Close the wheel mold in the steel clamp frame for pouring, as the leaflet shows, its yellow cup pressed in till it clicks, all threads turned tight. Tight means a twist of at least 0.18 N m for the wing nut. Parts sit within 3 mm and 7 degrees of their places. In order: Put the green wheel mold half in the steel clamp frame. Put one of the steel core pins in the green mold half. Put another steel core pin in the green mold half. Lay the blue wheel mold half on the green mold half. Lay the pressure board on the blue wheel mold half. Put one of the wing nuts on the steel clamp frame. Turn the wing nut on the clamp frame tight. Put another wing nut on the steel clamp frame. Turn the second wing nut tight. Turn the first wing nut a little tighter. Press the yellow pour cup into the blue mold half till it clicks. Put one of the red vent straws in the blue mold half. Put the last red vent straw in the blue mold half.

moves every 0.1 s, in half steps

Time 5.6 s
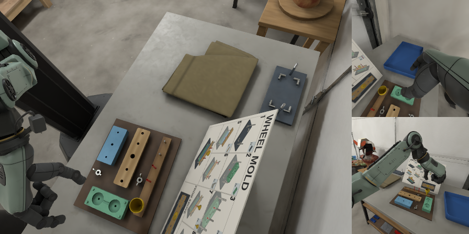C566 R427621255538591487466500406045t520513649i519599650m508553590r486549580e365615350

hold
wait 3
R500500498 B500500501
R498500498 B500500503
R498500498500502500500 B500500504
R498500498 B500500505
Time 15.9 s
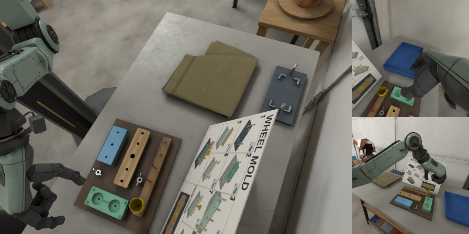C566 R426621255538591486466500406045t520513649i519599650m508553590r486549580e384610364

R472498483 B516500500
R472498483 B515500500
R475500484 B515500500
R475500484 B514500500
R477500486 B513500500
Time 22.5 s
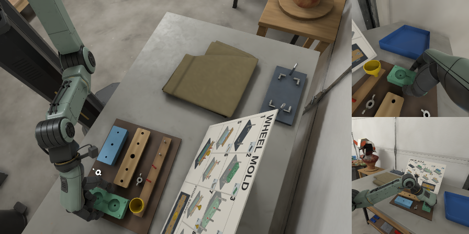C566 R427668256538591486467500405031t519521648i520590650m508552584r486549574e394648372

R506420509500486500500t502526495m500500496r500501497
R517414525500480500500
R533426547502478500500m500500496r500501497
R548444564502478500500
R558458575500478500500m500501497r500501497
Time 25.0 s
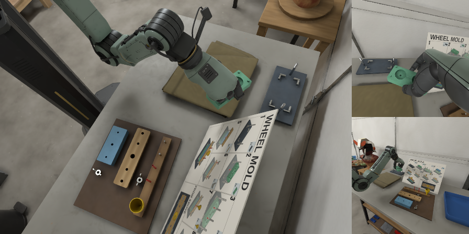C566 R526639335531592525562500422031t519522649i519590650m508553576r486551568e430640380

R599500531500480498500
R600502526500480498500
R602504524500480498500
R604508522500478498500
R597512519500480498500
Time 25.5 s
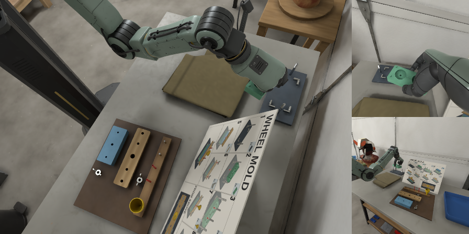C566 R554640343525592531577501436031t519522649i519590650m508553576r486551568e446628377

R590518516500482498500
R579526512499484496500
R564540507499486496500
R551556503500486498500
R533564500500486498500
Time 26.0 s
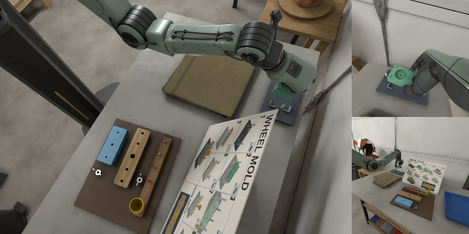C566 R574650346519591536587502450031t519522649i519590650m508553576r486551568e459615374

R516566497499486496500
R503554495499490496500
R499538496
R499520496498500498500
hold
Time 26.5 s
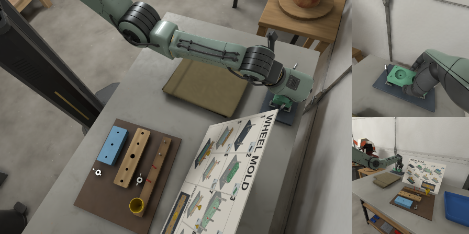C566 R576663346517591537591500458031t519522649i519590650m508553576r486551568e461612373

R498498498500500500500
hold
hold
R500498500
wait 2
R502508502500500498500
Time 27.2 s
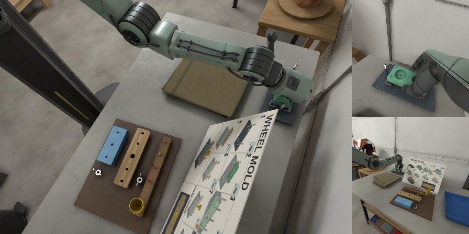C566 R576663346517591537591500458031t519522649i519590650m508553576r486551568e460612373

R504516501
R502516502
R502510500
R498512500
R498512500
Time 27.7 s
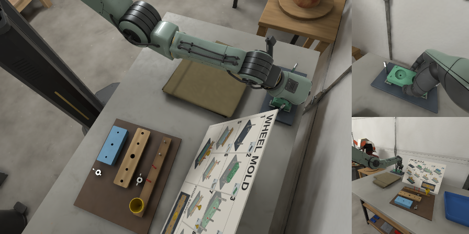C566 R577667346518591537591499458031t519521649i519590650m508553576r486551568e461611373

hold
hold
hold
R500504502t501513498i501487498
R500506502t500501500i500499500
Rt500499500i500501500
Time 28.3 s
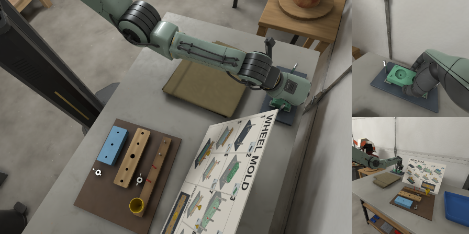C566 R577668346518591537591499458033t519520649i519591650m508553576r486551568e461611373

hold
Rt500499500i500501500
hold
Rt500495500i500504500m500500501r500500501
Rt500492500i500509500m500499506r500498505
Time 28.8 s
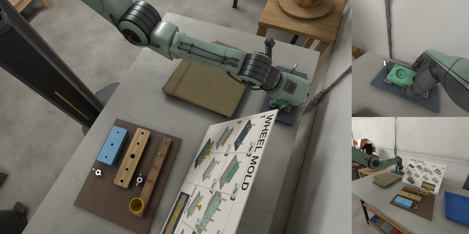C566 R577669347518591537591500458039t519517649i519595650m508553577r486551569e461611373

Rt500494500i500507500m500500507r500497507
Ri500503500m500500507r500498508
Rt501507500i501495500m500500508r500500507
Rt500507500i500495500
Ri500495500
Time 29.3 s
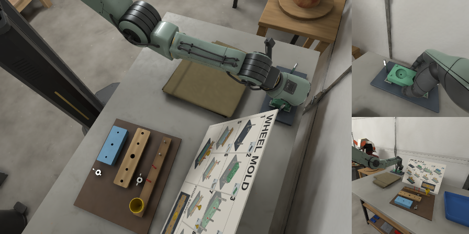C566 R577669347518591537591499458037t519518649i519596650m508552589r486548579e461611373

Rt500504500i500495500
Rt500503500i500495500
Rt500503500i500495500
Rt500501500i500498500
Rt501507499i501493499m500500498r500500498
Rt502513498i502487498m500500496r500500496
Rt501515498i502485498
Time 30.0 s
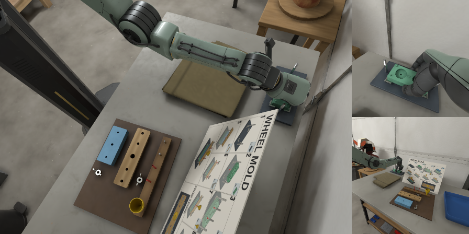C566 R577669347518591537591499458032t519521649i520591650m508553586r486549577e461611373

Rt501516498i502484498m500500496r500500497
Rm500500496r500500497
Rm500500496r500500497
Rm500500496r500501497
Rm500500496r500501497
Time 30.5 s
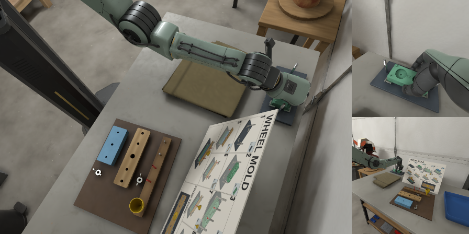C566 R577669347518591537591499458032t519521649i520591650m508553580r486549572e461611373

hold
R500500498m500501497r500501497
hold
R500502498
Rm500501499r500501498
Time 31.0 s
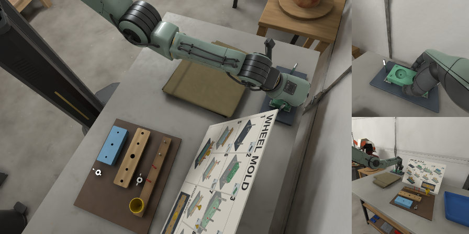C566 R577670346518591537591500458032t519521649i520591650m508554577r486551569e461611372

R498500500
R498500500
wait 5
Rt501508499i501492499
Rt499500500i500499500
Rt500499500i500501500
hold
R500500500t500499500i500501500
Ri500501500
Rt500495500i500505500m500500501r500500501
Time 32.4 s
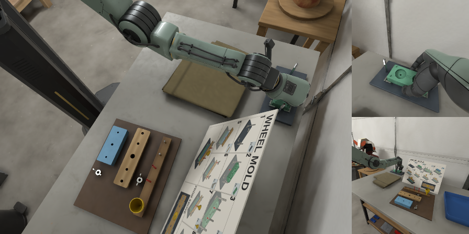C566 R577670346518591537591499458036t519519649i520593650m508554576r486551567e461611372

Rt500492500i500507500m500499506r500498506
Rt500494500i500505500m500500507r500497508
Rm500500507r500497508
Rm500499506r500499506
Rm500499505r500500504
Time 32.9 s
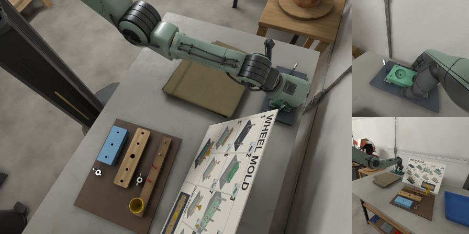C566 R577670346518591537591499458046t519512649i520599650m508554585r486548577e461611372

Rt500501500m500499504
hold
Rr500500501
Rm500500501
hold
R500492500t500503500i500497500
R500476500t500506500i500494500
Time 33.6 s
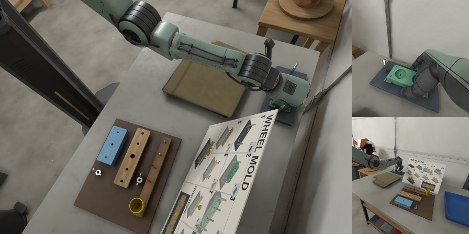C566 R577669346518591537591499458044t519513649i520599650m508553590r486548580e461611373

R494464499498498498500t500509500i500491500
R482458499492496499500t500511500i500490500
R465462500487492498500t500511500i500489500
R449472501485488497500t500510500i500489500
R437480499483486497500t500510500i501489500
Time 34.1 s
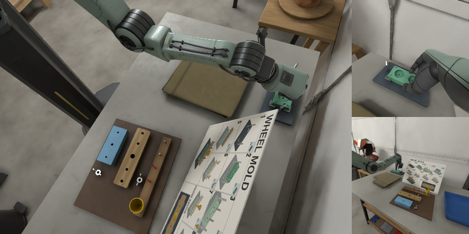C566 R570660346518594529593494463021t519528649i520583650m508553590r486548580e454621375

R430482496481484497500t500510500i500494500
R421484492477482496500t500505500i501494500
R410484488475480496500t500504500
R404486485473480497500t500504499i501494499m500500499r500500499
R399488482473478495500t500502500i500499500m499500500r501500500
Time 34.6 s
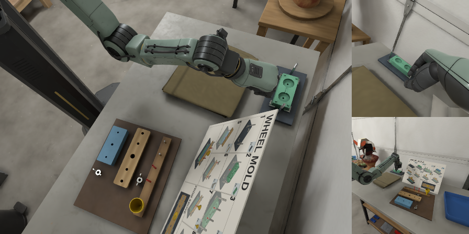C566 R547655342520598509597482481006t520538649i521573650m508553589r486548579e437636379

R398492478473478495500m500500501
R398492474471478497500m500500501r500500501
R399494470471478497500
R400496465473478497500
R401498461473478497500
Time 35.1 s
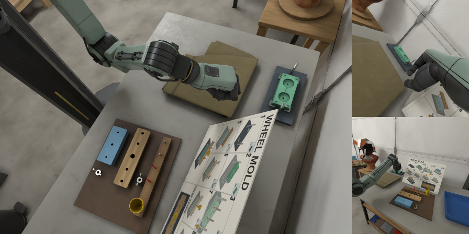C566 R519652334526596487597475507006t519538649i521574650m508552590r487548580e418646383

R403500459471478497500
R404502454471478495500
R406502452471478495500
R409504447471480495500
R410508443471480495500
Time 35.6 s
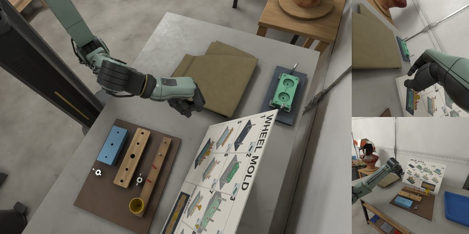C566 R494652321536587467591475533006t519538649i521574650m508552590r486548580e404651385

R412512443471478497500
R418514442473480497500
R431520447477484496500
R445522457479486498500
R466522472486490499500
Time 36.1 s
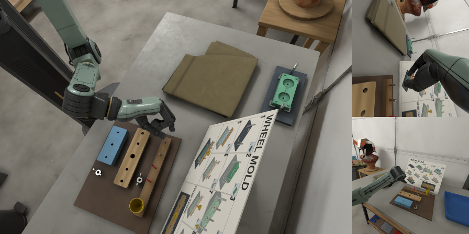C566 R474655306547576454583482553006t519538649i521574650m508552590r486548580e396651385

R483520485492494499500
R493512493496498501500
R498502498
hold
hold
hold
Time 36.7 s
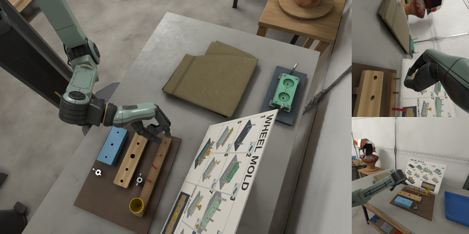C566 R471658304548574452581484556006t519538649i521574650m508552590r486548580e395652385

R500514498
R498528498498500500500
R498536498
R498536498
R500530500
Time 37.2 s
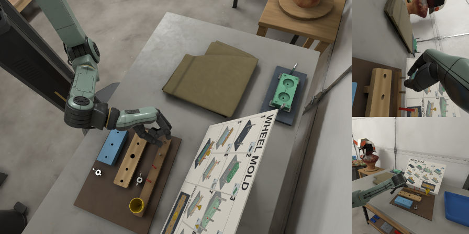C566 R471665303548573452581484557006t519538649i521574650m508552590r486548580e394652387

R500520500
R500510500
hold
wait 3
Rt500506500i500496500
Rt500507500i500494500
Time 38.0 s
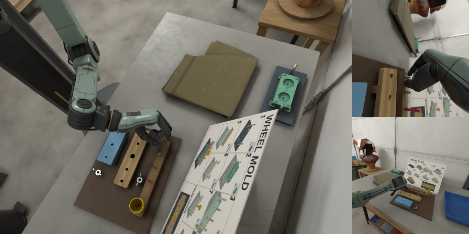C566 R471668303548573452581484556004t520540649i521573651m508552590r486548580e394652388

R500498502t500507500i501494500
Rt500507500i501493500
Rt500506499i501494499
Ri501495498m500500499r500500499
Rt501507497i501493497m500499496r500500496
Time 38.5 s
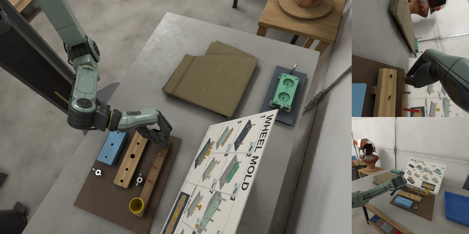C566 R471668304548573452581484556000t519546650i522567651m508553590r486548580e394652388

hold
R500494500m500500496r500500496
R498480500m500500496r500500497
R505468505500500502500m500500496r500500497
R514464512m500500496r500501497
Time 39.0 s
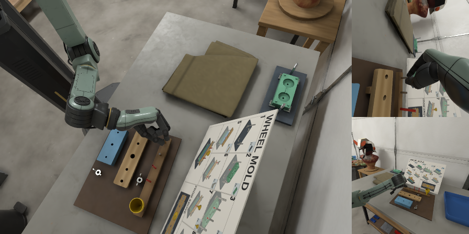C566 R472664304547574452581485556000t519546649i522567650m508552583r487548574e394652387

R535468526501500504500
R557474543503500506500m500500497r500501497
R574478551503500506500
R583482556503500508500m500501498r500501498
R587484555503498508500
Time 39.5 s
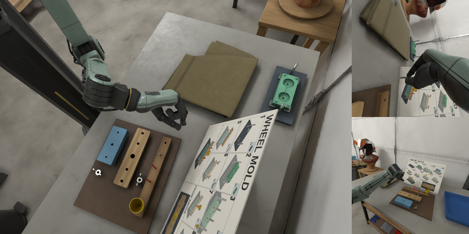C566 R488657315543577453582488556000t519546649i522567650m508552579r486550570e400652387

R589486551503498506500
R590488549503500506500
R594490546503500506500
R595492542503500506500
R596494537503498506500
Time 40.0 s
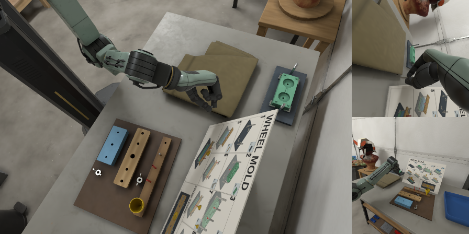C566 R513654328537581455583493555000t519546649i522567650m508553578r486550569e413648385

R598494535503498506500
R599496531503500506500
R600498526503500506500
R602498524503500506500
R603500520503500506500
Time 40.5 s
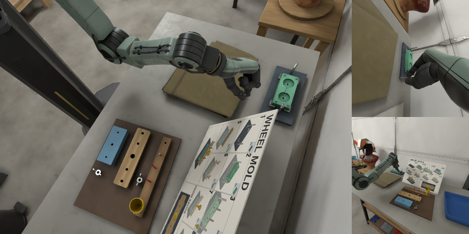C566 R541654337531585458583497555000t519546649i522567650m508553578r486550569e433639381

R603502516503498506500
R598506513503498506500
R591508508503500506500
R584510503503500504500
R575514500502500502500
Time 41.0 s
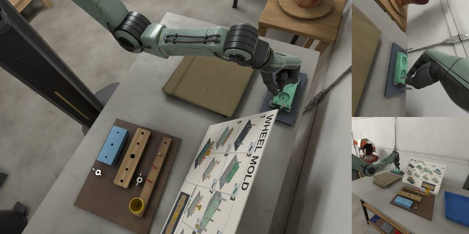C566 R567656340525588461583501555000t519546649i522567650m508553578r486550569e454622378

R559520501500500502500
R535522500500500502500
R514520497
R504512497
hold
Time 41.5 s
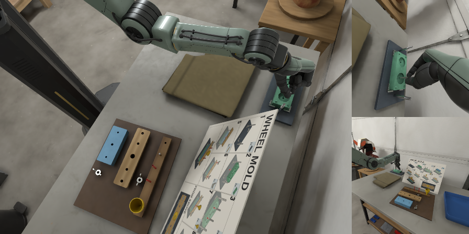C566 R576661340523589461583502555000t519546649i522567650m508553578r486550569e461613377

hold
hold
R498500498t502507498m500500499r500501500
hold
hold
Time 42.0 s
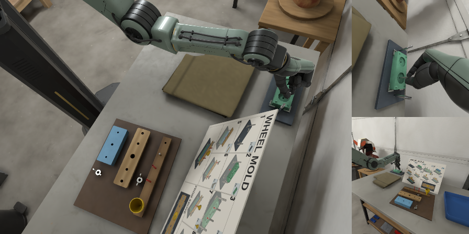C566 R576661340524589461583502555000t520546649i522567650m508553578r486551569e461614377

hold
R500502498503500506500
R498502498508500511500
R500502498506500509500
R502502498
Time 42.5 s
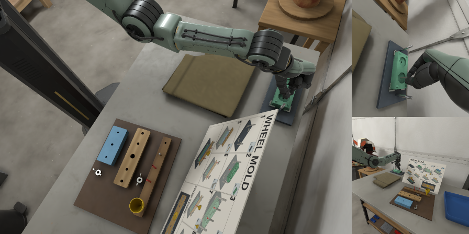C566 R575662340519591464583504555000t520546649i522567650m508553578r486551569e464609375

R502502500
R502500500
R502502500
R502504498
R502504498500500498500
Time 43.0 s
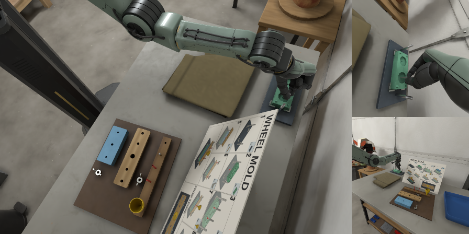C566 R576663339519592464583505556000t520546649i522567650m508553578r486551569e464608375

R500502500499500494500
R496500503496500487500
R492500503492500479500
R487502504490500477500
R487504504489500475500
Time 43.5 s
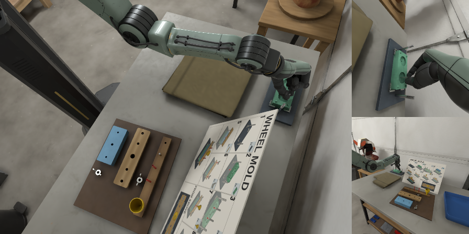C566 R575663340531586460583496555000t520546649i522567650m508553578r486551569e457619378

R489504504491500475500
R489504504492500479500
R492500503494500489500
R498500500497500496500
R500500500
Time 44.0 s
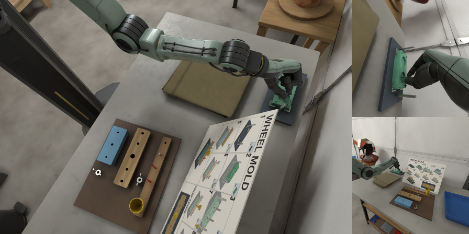C566 R573663340543578455582487556000t520546649i522567650m508553578r486551569e448629381

hold
hold
R500506500
R500510500
R500508500
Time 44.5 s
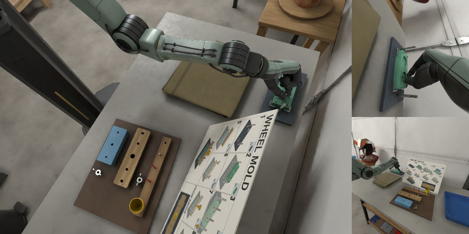C566 R573664340543578455582487556000t520546649i522567650m508553578r486551569e448629381

hold
hold
hold
Rt501503499i501497499
R500498500t499500500i500499500
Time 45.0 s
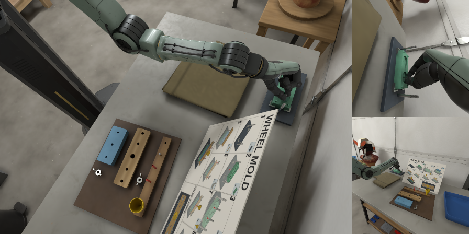C566 R573664340543578455582487556000t520546649i522567651m508553578r486551569e448629381

Rt500499500i500501500
hold
Rt500499500i500501500
Ri499502500
Rt500495500i499505500m500500501
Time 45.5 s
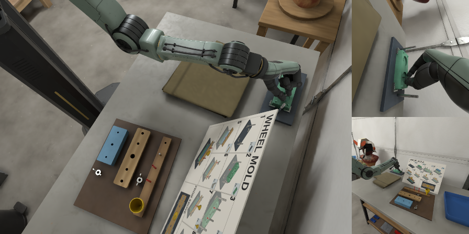C566 R573664340543578455582487556000t520544649i522569651m508553578r486551569e448629381

Rt500494500i499506500m500500502r500498505
Rm500497505r500498507
Ri500502500m500499508r500498507
R498498502m500501505r500499505
R498484502m500501505
